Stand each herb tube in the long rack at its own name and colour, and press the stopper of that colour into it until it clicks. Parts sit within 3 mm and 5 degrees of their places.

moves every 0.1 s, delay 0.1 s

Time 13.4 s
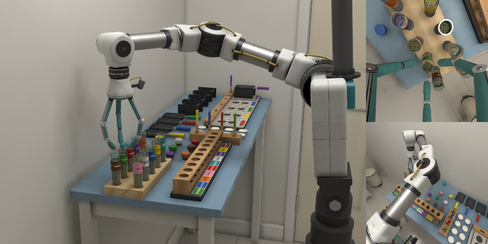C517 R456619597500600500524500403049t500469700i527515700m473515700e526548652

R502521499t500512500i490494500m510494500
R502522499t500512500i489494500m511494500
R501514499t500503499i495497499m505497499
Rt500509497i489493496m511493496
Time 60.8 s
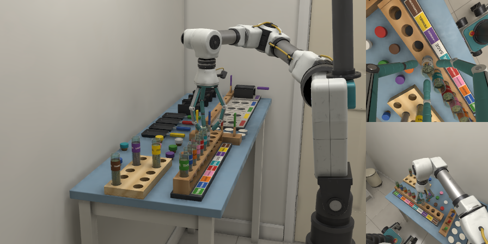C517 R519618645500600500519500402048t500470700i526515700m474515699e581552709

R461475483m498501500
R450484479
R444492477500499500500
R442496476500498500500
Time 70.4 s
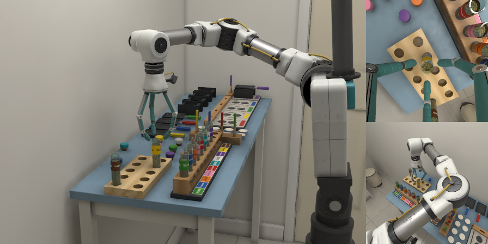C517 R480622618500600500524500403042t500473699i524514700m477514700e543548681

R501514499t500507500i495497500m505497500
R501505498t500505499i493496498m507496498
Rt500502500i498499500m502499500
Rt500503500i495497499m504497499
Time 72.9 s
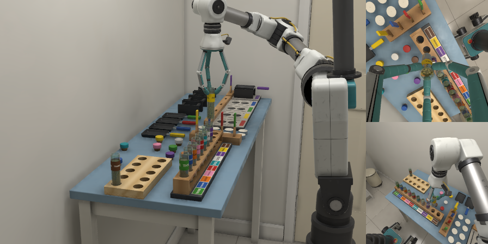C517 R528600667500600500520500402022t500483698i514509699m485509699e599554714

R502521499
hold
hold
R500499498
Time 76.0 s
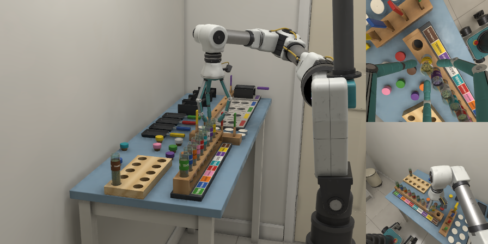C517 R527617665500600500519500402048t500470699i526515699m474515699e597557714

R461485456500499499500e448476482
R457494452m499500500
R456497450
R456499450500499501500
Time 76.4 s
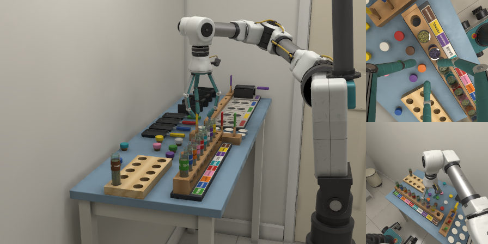C517 R513612651501600500520500402049t500469700i527515699m473515699e577549706

R456500450
R456500451
R456500451e452491464
R456500451500499501500
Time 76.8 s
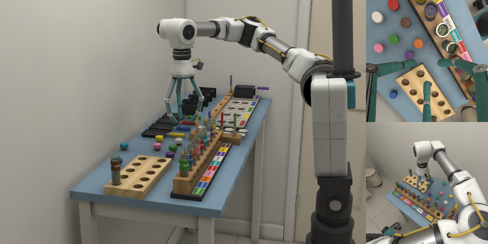C517 R498613634501600501521500402049t500469700i527515699m473515699e558546694

R456500450
R456501450
R456501450
R456502451500499501500
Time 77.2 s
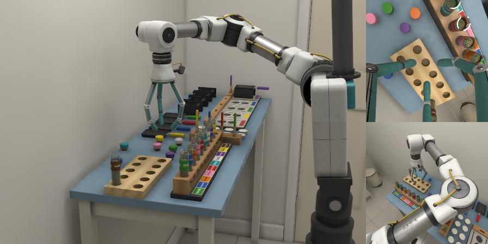C517 R482613617501600501522501402049t500469700i527515699m473515699e542544678

R456502451
R456503451
R457504451499499501500
R457506452
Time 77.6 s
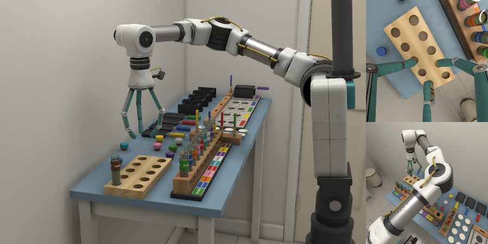C517 R467614601501600501522501403049t500469700i527515699m473515699e530546659

R460508454500499501500
R468511463
R478511474500499501500
R489507487
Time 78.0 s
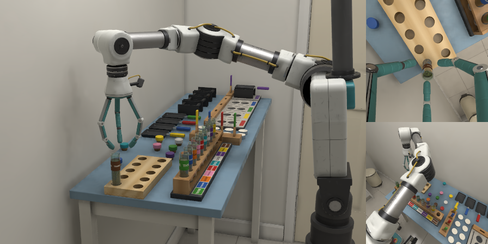C517 R454618586501600501523500403049t500469700i527515699m473515699e522550641

R496503495
hold
hold
hold
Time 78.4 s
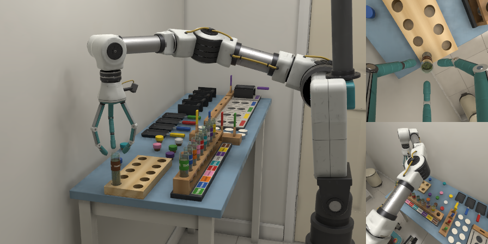C517 R452619584500600500524500403049t500469700i527515699m473515699e522551640

R501511499t500503500i498499501m502499501
R501521500t500509500i493496501m506496501
R501522500t500512500i490494500m510494500
R501514500t500506500i494497500m506497500
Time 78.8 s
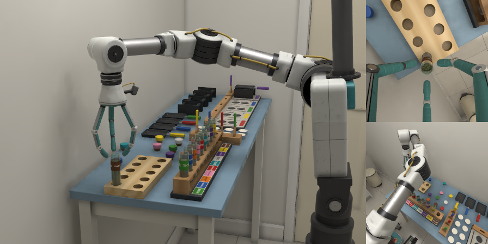C517 R452625584500600500524500403033t500478700i520511700m479512700e521554641

Rt500505499i493496498m508496498
R502501498t500502500i498499500m502499500
Rt500502499i497498499m503499499
R500498498t500508498i490494497m510494497
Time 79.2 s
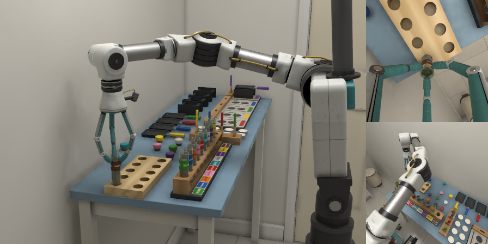C517 R452626584500600500524500403026t500481699i517509699m483510699e521554641

R501490498t500514495i482490493m518490493
R501479499t500516495i479489492m520488492
R503461501i480489492
R506448504t500514495
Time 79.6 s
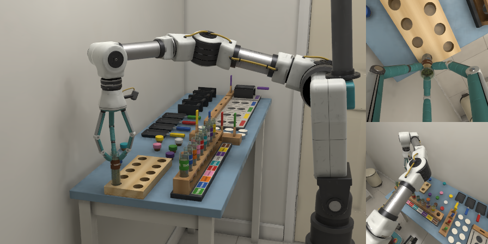C517 R452620584500600500524500403022t500484698i515509699m484509699e522552640

R513442512i481488492
R521444522500501500500
R530452532e522471536
R536460540e526475545
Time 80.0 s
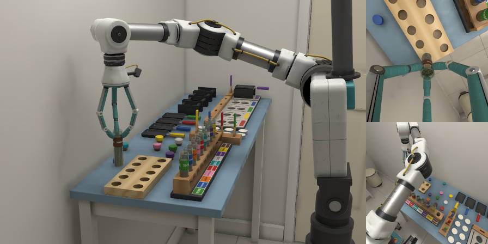C517 R456604589500600500523500403022t500484698i515509699m484509699e527541647

R541468544501501500500
R543474547
R544479548500501499500
R544483548500501499500
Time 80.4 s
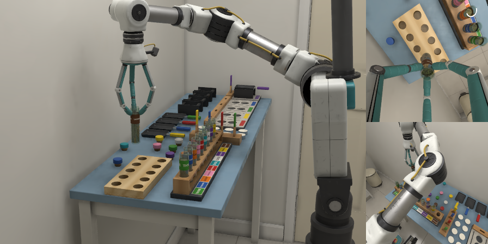C517 R470593605499600500523501403022t500484698i515509699m484509699e538535666

R544487548500501499500
R545488549
R545490549500501499500t500513496m520489492
R546492549
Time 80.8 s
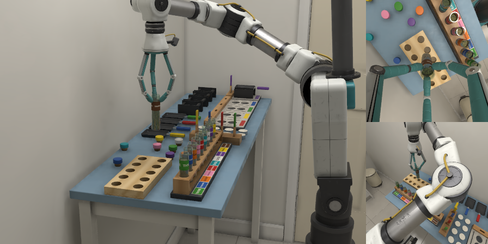C517 R485589623499600500521500402022t500484698i515509699m484509699e552535683

R546493549500501499500
R545494549501501499500
R545495550501501499500e550510536
R545496550501501499500
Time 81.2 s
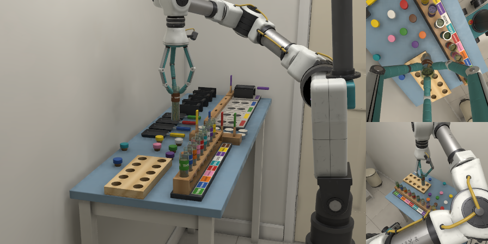C517 R500587641499600500520500402022t500484698i515509699m485509699e568538697

R546497550
R546498549500501499500
R545498549
R544500549500501500500
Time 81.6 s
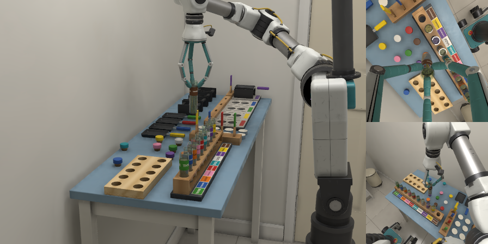C517 R515586659500600500519500402022t500484698i515509699m485509699e586544708

R542509546501501500500
R538522541
R527539529501501499500i480489492m520489492e541529513
R516550516
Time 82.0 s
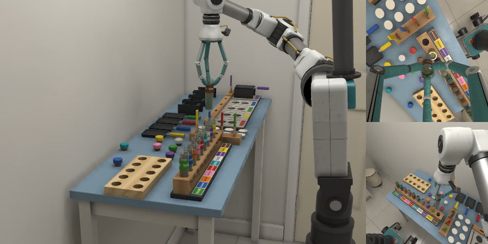C517 R529591675499600500518500402022t500484698i515509699m485509699e602554714

R507547506500501499500
R503536501
R501520499500501500500
R501508498
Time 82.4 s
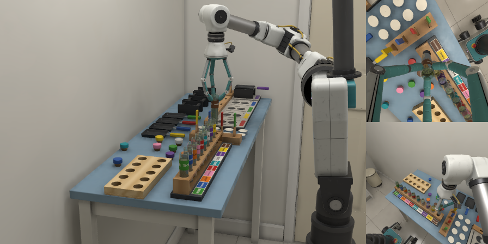C517 R531606678500600500517500401022t500484698i515509699m485509699e607559716

hold
hold
hold
R501503498
R501508497
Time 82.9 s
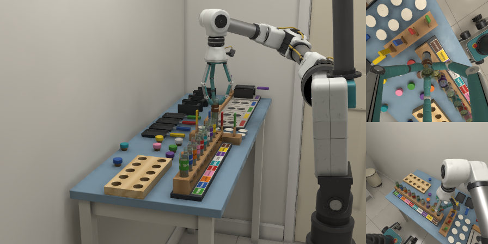C517 R531608678500600500517500401022t500484698i515509699m485509699e607560716

R501513497
R500514498
R500519499
R500524499
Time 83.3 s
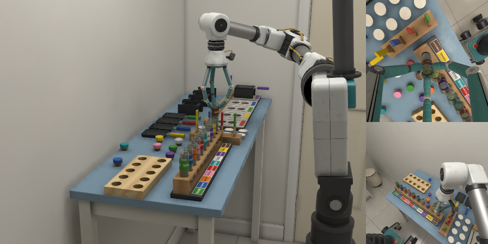C517 R531612678500600500517500401022t500484698i515509699m485509699e608562716

R501526499
R501523499t500512496i479489491m521489491
R501518498
R501512498
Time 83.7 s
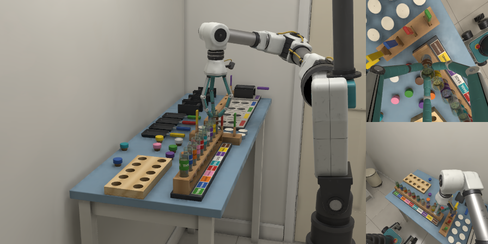C517 R531622678500600500517500401022t500484698i515509699m485509699e609564717

hold
hold
hold
Rt500509497i485492494m516492494
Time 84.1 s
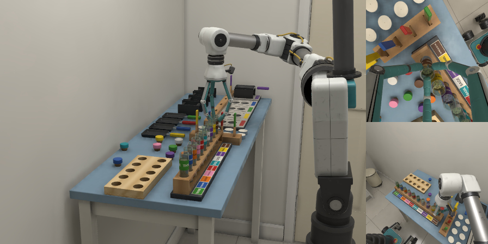C517 R531624678500600500517500401021t500483698i515509699m485509699e609565717

Rt500503499i495497498m505497498
Rt500499500i500501500m499500500
R500498499t500499500i501501500m499501500
Rt500498500i501501500m499501500
R500497499t500498500i502501500m499501500
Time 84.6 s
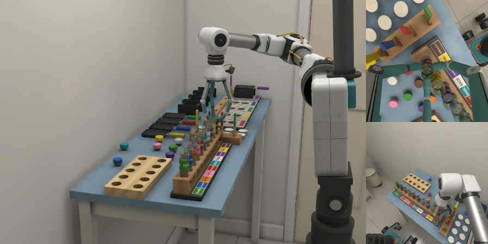C517 R531623678500600500517500401026t500481698i517510699m483510699e609565717

R500490498t500494500i505503500m495503500
R498481497t500489500i510506500m490505500
R489474495t500490501i509505500e490487498
R477473493500499500500t500494501m495503500
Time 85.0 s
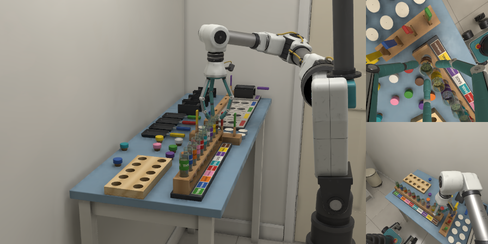C517 R530619677500600500517500401047t500470699i526515699m474515699e608563716

R460481489
R447493486501498500500t500499500
R440507484501498500500
R439517484500498501500
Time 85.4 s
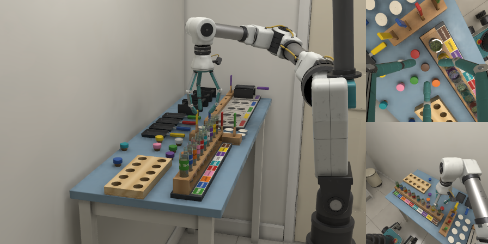C517 R514615673501600500519500402051t500468699i528516699m473516699e591556713

R445529485500498501500
R452539488500498501500e460507488
R464550490500497501500e470511491
R475555493
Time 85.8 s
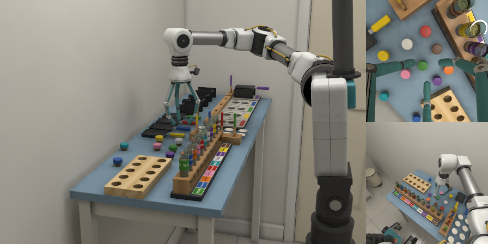C517 R497628669501600500521500402051t500468699i528516699m473516699e576557708

R487548496500498501500
R494535498500498501500
R499520499
hold
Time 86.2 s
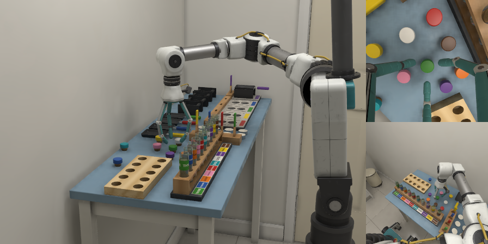C517 R493642668501600500523500403051t500468699i528516699m473516699e572562707

hold
hold
hold
R500509498t500505500i496498500m504498500
R500519498t500511500i491495500m509495500
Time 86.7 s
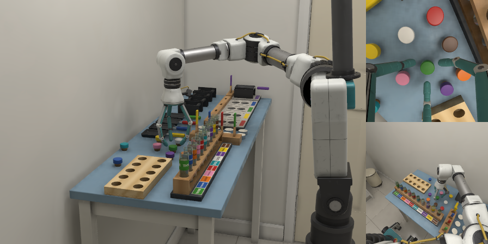C517 R493643668500600500524500403049t500469699i527516699m473516699e572563708

R501519498t500511500i491494500m509494500
Rt500510500i491494500m509494500
Rt500505499i494497499m506497499
R501497498t500517494i478488492m522488492
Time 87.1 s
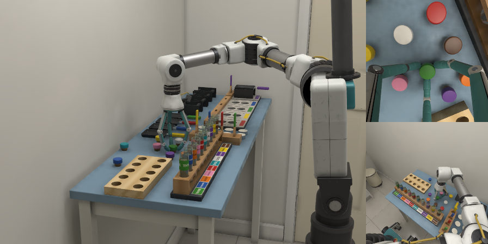C517 R493648668500600500524500403028t500480700i518510699m482510699e572565708

R500489497t500532486i461478479m539477479
R500477496t500539481i451472470m549471470
R501459489t500537483i452472471
R503447480t500535484
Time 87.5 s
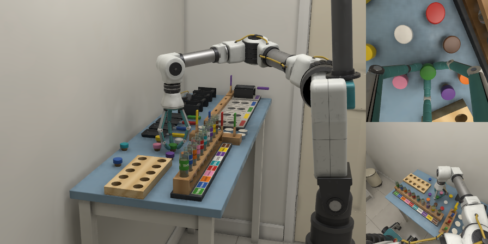C517 R493644667500600500524500403024t500484697i516511698m483511699e572563707

R504442467501499500500e493476492
R505445456e487475488
R506453446501499500500e483474485
R507461439502500500500
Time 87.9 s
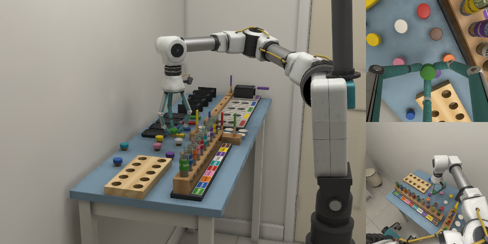C517 R494625656500600501524501403024t500484697i516510698m483511699e568554703

R507469434502500501500
R508475431503499501500
R507481429503499500500
R507485428503499500500
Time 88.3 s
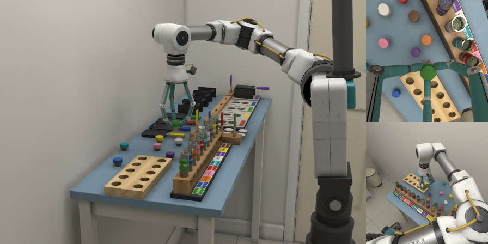C517 R496615634499600504525504403024t500484697i516510698m483511699e557546694

R508489427e465482461
R508492427502500501500t500534485i452472471m549470470e467481458
R509494427502500501500
R508497427503500501500
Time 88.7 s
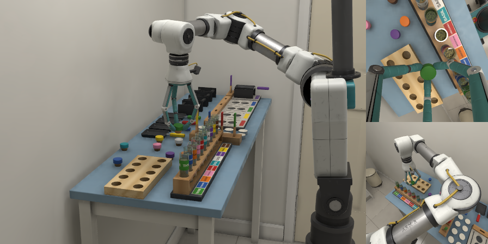C517 R499612610498600507525507403024t500484697i516510698m483511699e545539678

R508499427502499501500
R508501430502499501500
R507504443502499501500
R505505458502500501500
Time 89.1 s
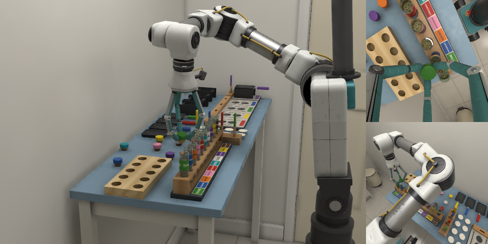C517 R502612586497599510526511404024t500484697i516510698m483511699e534535659

R503505477
hold
R501500497
hold
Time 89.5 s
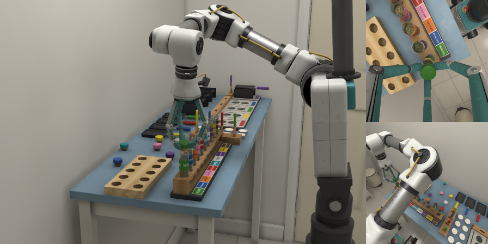C517 R502613578497599512526512404024t500484697i516510698m483511699e532535654

Rt500533486i451473471m549470469
hold
R501501500
R501503501
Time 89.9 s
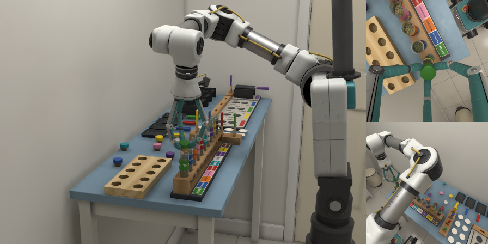C517 R503613578497599512526512404024t500484697i516511698m483511699e532535654

R502506502
R501508501
R501509501497500499500
R500509503491500498500
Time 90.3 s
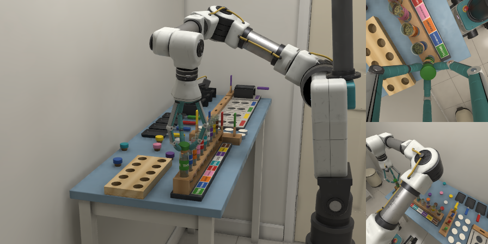C517 R503616579497599511526512404024t500484697i516511698m483511699e532536655

R499510504488500497500i451473470m550471468
R500512504
R500512500
R501512498m549472470
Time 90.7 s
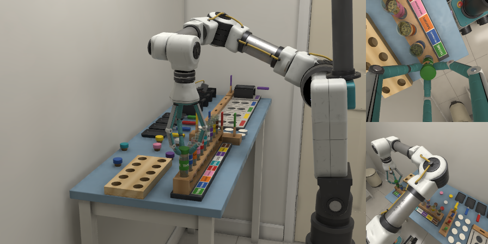C517 R503619580499600500526500403024t500484697i516511698m483511698e533542663

R500513498i452473471
Rt500536483i454472473m548472472
hold
hold
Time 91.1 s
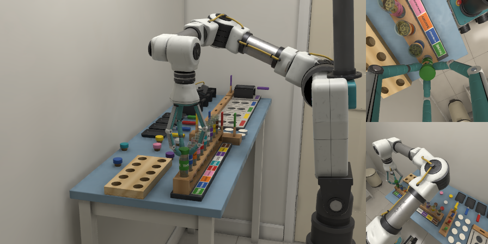C517 R503619579499600499526500403024t500483697i516509697m483510698e533542663

hold
R500505500t500528489i464479482m537479482
R501501500t500510497i487493496m513492496
R501500499t500499500i500500501m500500501
R501500499t500499500i501500500m499500500
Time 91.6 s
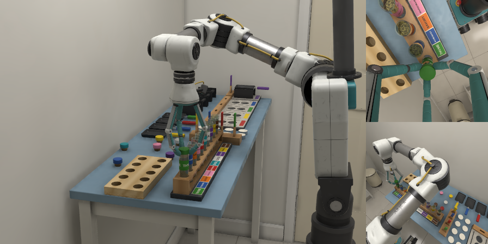C517 R503619579500600500526500403027t500482697i517510698m482510698e533542663

Rt500499500i501500500m499500500
R501498499t500498500i501501500m499500500
R501490499t500494501i505503500m495503500
R499481500t500489501i509505500m491505500
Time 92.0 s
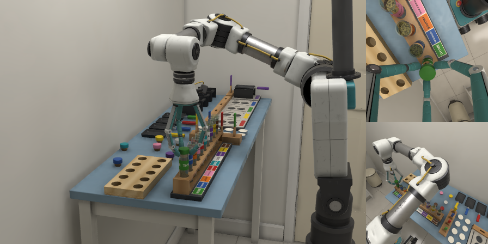C517 R503619580500600500526500403033t500478697i520512698m479512699e533542663

R491474509500499500500t500491502i508504501m493505501
R480474520500498500500
R468481533500497500500t500498501
R459490542500496500500
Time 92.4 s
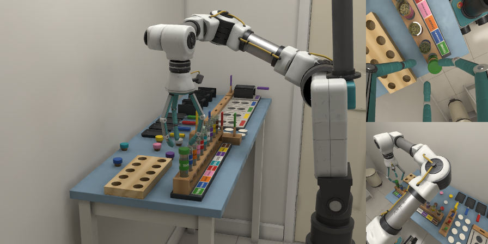C517 R495610587500600500528500404051t500468699i528516699m472517700e535540665

R454498547500496500500
R453502548500496500500
R453504549501496500500e503510511
R453505548501496501500
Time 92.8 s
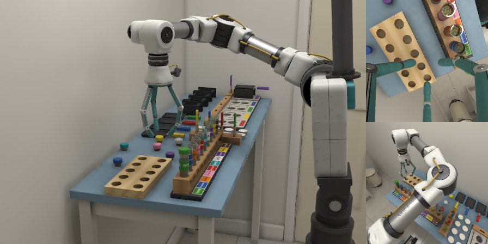C517 R480611602500600499532499405052t500468699i528516699m472517700e537544670

R453509547501496501500
R454513547501496501500
R455519547501496501500
R457523545501496501500
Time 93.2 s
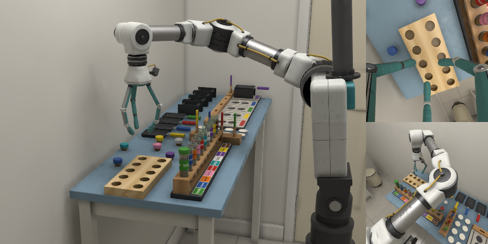C517 R464615618500600500537500407052t500468699i528516699m472517700e535548671

R459531541501496501500
R463539537501496501500
R470548530500496501500
R478553523500496501500
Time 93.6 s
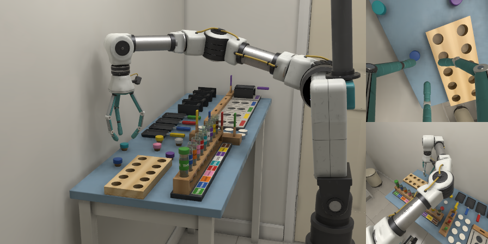C517 R450628632500600500542500409052t500468699i528516699m472517700e531557669

R487547513500496501500
R494536506501496501500
R498520502
hold
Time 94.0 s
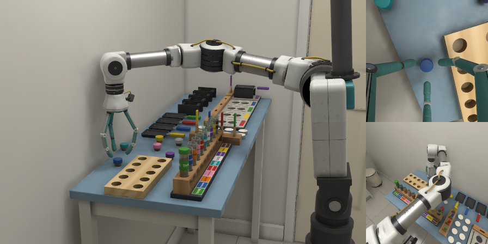C517 R446642636500600500546500411052t500468699i528516699m472517700e530565669

R501502499
hold
hold
hold
R501509499t500505500i495498500m505497500
